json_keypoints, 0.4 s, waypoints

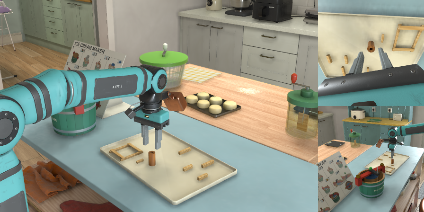R 588 3 86, 0 0 -100, 0 100 0, 40. Camera -324 -693 691, 75 54 -38, 58 -81 -1
{"arm": {"points": [588.2, 2.1, 206.5, 587.9, -27.2, 86.3, 588.1, 32.5, 86.6]}}

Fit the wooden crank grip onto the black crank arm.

{"arm": {"points": [587.7, 2.6, 159.6, 587.7, -27.1, 39.6, 587.3, 32.6, 39.6]}}
